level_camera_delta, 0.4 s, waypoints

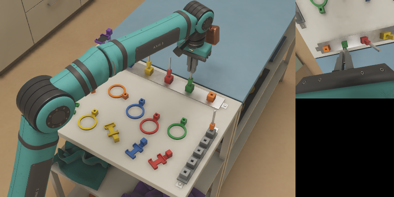R 150 970 1017, 0 100 0, -85 0 52, 5. Camera 1089, -1 74 67, 100 1 0

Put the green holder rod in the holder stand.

R500503500500500500522
